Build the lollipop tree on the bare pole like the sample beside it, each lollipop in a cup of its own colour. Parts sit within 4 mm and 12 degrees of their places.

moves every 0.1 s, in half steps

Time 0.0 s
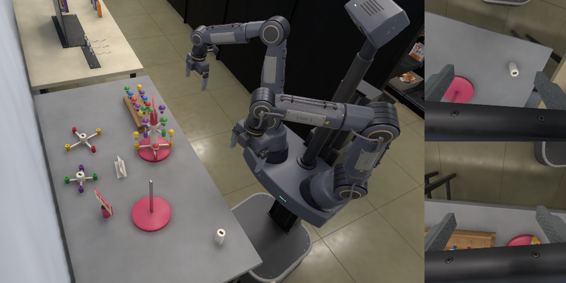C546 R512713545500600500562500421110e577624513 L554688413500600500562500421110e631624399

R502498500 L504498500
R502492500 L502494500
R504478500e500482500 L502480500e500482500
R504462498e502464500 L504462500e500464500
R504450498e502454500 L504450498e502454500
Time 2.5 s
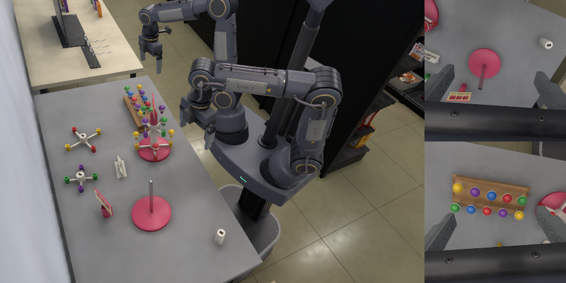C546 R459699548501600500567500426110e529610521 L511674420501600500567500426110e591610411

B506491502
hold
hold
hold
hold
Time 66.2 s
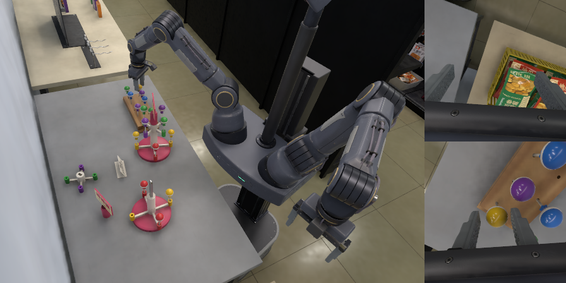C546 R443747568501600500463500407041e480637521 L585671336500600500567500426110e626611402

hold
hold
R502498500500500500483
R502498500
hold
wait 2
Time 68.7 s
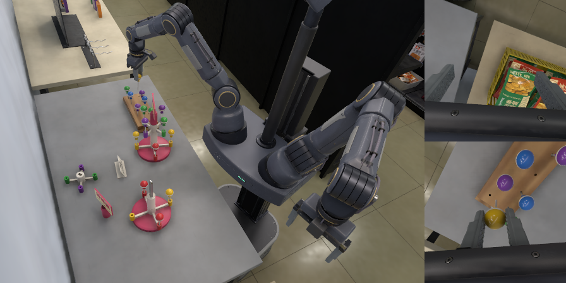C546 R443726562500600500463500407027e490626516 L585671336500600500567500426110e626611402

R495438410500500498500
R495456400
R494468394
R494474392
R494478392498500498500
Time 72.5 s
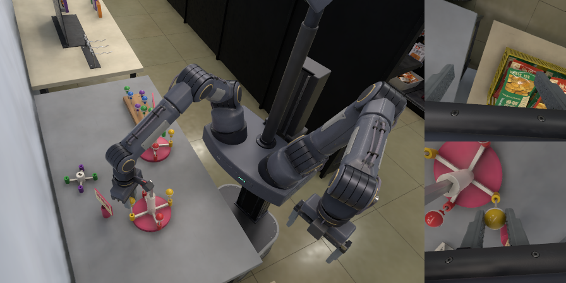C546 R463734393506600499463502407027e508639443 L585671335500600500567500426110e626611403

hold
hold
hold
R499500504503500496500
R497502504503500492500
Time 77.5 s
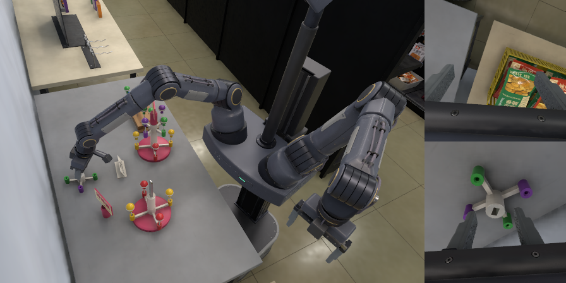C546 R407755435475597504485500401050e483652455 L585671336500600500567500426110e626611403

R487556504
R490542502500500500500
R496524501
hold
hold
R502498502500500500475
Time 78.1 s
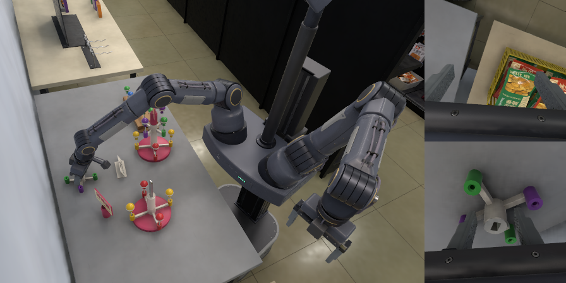C546 R405762435475597504485500401050e479659455 L585671336500600500567500426110e626611403

hold
hold
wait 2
R502498502500500500494
hold
hold
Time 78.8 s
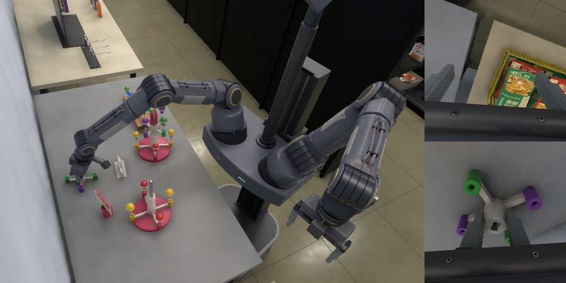C546 R405762435475597504485500401028e479659455 L585671335500600500567500426110e626611403

R507468497500502500500
R517438492500504500500
R537414485500508500500
R556410480500512500500
R567410474500514500500
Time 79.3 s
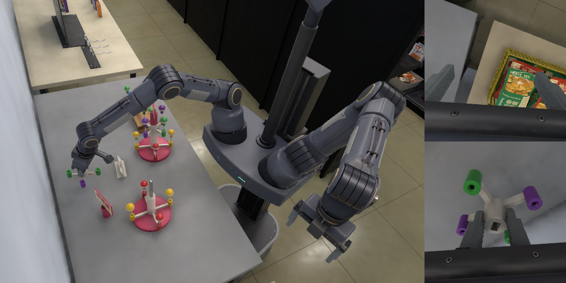C546 R411747432475597505480500402028e487647454 L585671336500600500567500426110e626611403

R571410470500516500500
R571410470500516500500
R571410472500516500500
R571410472500516498500
R571410472500516498500
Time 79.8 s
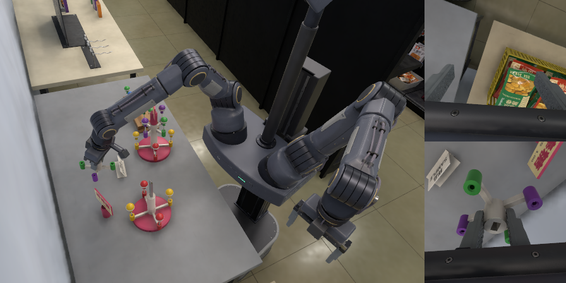C546 R430724424476597508466500406028e505632453 L585671335500600500567500426110e626611402

R573414471500516500500
R575418469500516500500
R580426467502516500500e565478498
R586438464502516500500e566484494
R595454460500516500500e564488493
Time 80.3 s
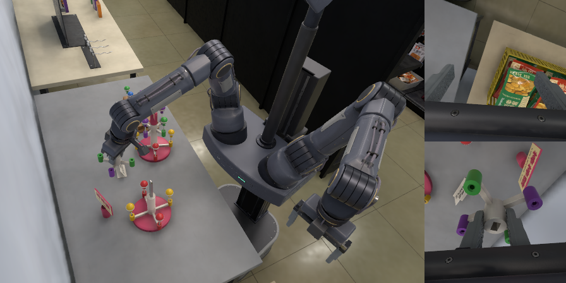C546 R448705416477597512454500411028e523623454 L585671335500600500567500426110e626611402

R599470458500516498500e560492491
R603490459500518498500
R599508460500516500500
R577526469500514500500
R554534480500512500500
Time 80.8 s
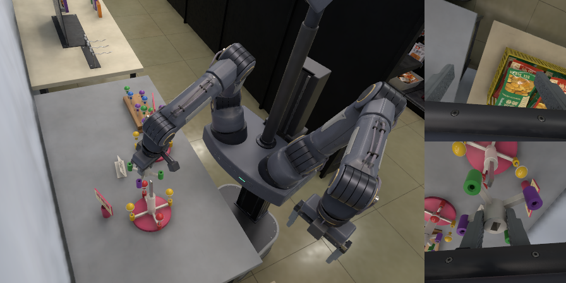C546 R475702404479597516440500420028e538623450 L585671335500600500567500426110e626611402

R524524491
R506508501498502500500
hold
hold
hold
hold
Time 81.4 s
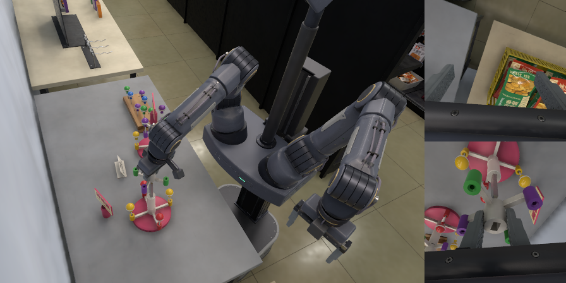C546 R479706402480597516438500422028e540624449 L585671335500600500567500426110e626611402

hold
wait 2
R499510504500500498500
R497522506
R497528506
R499530504
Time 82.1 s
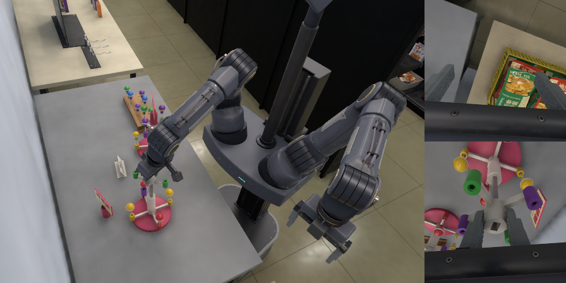C546 R478709403481597516438501422028e539625448 L585671335500600500567500426110e626611402

R501546504
R499566504
R499574504
R499572504
R499554504
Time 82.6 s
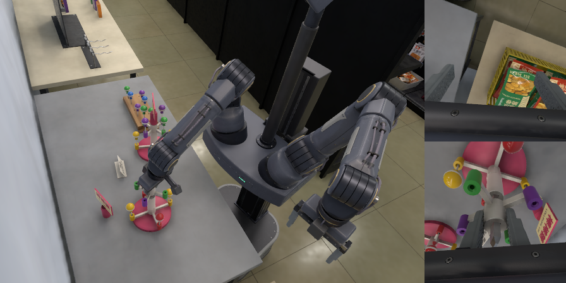C546 R478726402481597516438501422028e538630442 L585671335500600500567500426110e626611402

R499536504
R499516504
hold
hold
R499500504500502500515
hold
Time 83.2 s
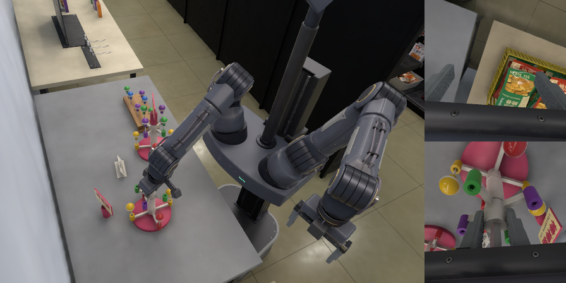C546 R478730402481597516437501422028e537632440 L585671335500600500567500426110e626611402

hold
hold
R500498502
hold
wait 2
R506472499
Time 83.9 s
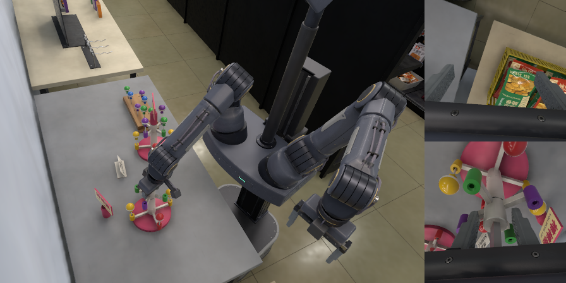C546 R478730403481597517437501422043e537632440 L585671335500600500567500426110e626611402

R509444497
R497434510498498500500
R479438531498496498500
R457450558499496496500
R440462578497496495500
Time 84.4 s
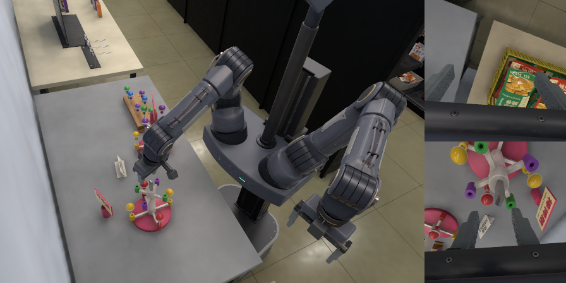C546 R475716408482597515439501421043e536624449 L585671335500600500567500426110e626611402

R433470585497494495500
R430472587497492495500
R433472585496494497500
R432470587496494497500
R433470585499494496500e461486545
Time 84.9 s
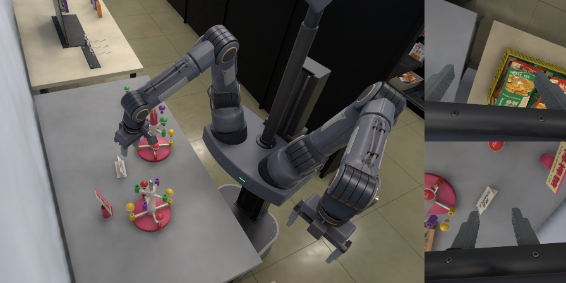C546 R455708432485598510444500417043e524617464 L585671335500600500567500426110e626611402

R432472589499494496500e461490543
R438476590497494495500
R443480595497494495500
R457488601497494495500
R472500605497492495500
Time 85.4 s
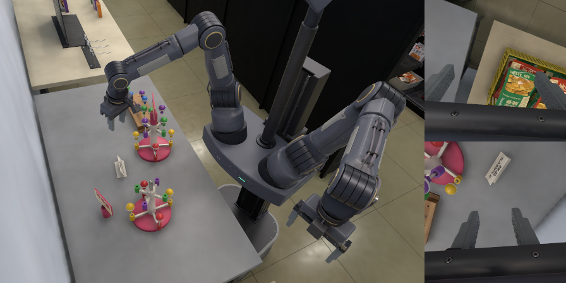C546 R441703457489599507449500414043e515614477 L585671335500600500567500426110e626611402

R492512608497492495500
R510524607499494496500
R525532603499494496500
R536538600499494496500
R540540599499494496500
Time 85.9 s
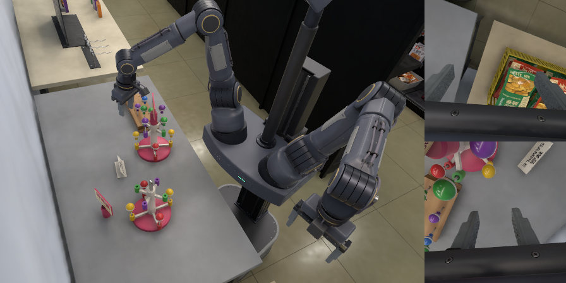C546 R446711484493600504454500411043e514611495 L585671336500600500567500426110e626611402

R542542597497494493500
R540542597497494493500
R540542595499494496500
R542544597499494496500
R541544593499494496500
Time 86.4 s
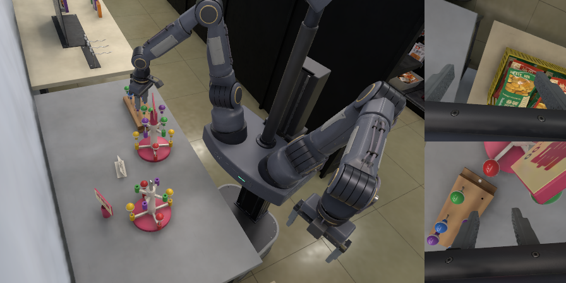C546 R457723509497600501460500408043e515611509 L585671336500600500567500426110e626611402

R537554589499494496500
R533566578499496496500
R524578558
R518584539500498498500
R509570520
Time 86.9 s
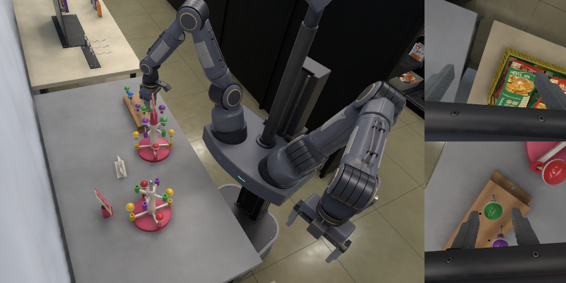C546 R463742525500600500462500407043e502616507 L585671336500600500567500426110e626611402

R505548509
R502522502
R502506500
hold
R502498500500500500480
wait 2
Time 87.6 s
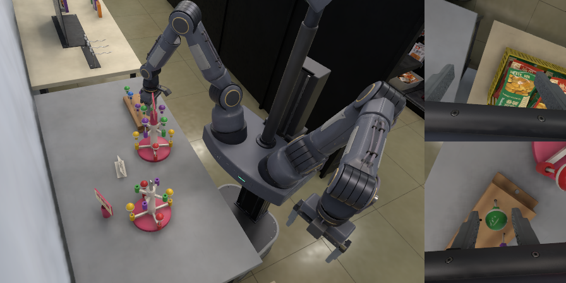C546 R463747525500600500463500407043e496620507 L585671336500600500567500426110e626611402

hold
hold
hold
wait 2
R502500502500500500495
R502494502
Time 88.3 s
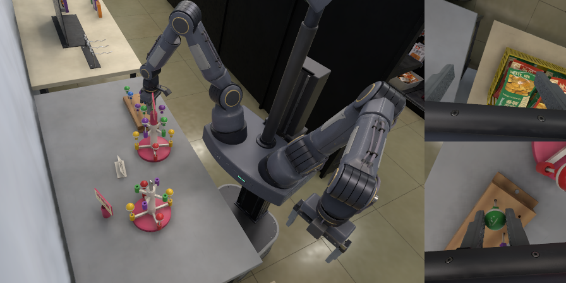C546 R463747525500600500463500407027e496620507 L585671336500600500567500426110e626611402

R502472500
R500444498
R499416492
R494398485
R488398470500500500500
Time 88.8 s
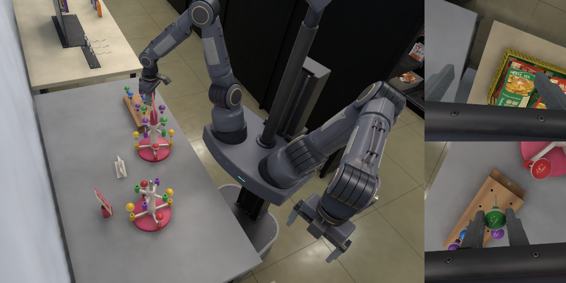C546 R462728523500600500463500407027e511612511 L585671336500600500567500426110e626611402

R481404455
R473414439
R468424428
R466434418502500502500
R467444412
